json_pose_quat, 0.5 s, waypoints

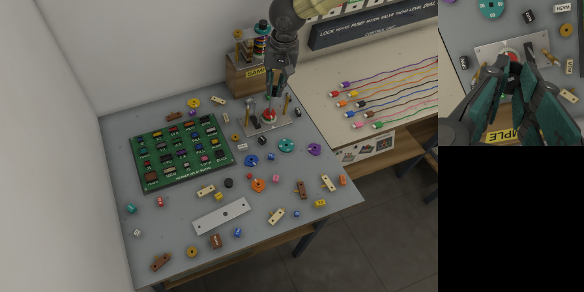R 734 -308 1005, -1 1 -100, 82 57 0, 15. Base. Camera 396 245 1679, 39 -38 -84, -71 -70 -2
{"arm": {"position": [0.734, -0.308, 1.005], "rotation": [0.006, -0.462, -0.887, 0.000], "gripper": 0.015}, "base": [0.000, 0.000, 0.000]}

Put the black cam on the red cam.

{"arm": {"position": [0.747, -0.325, 0.962], "rotation": [0.003, -0.519, -0.855, 0.002], "gripper": 0.009}}
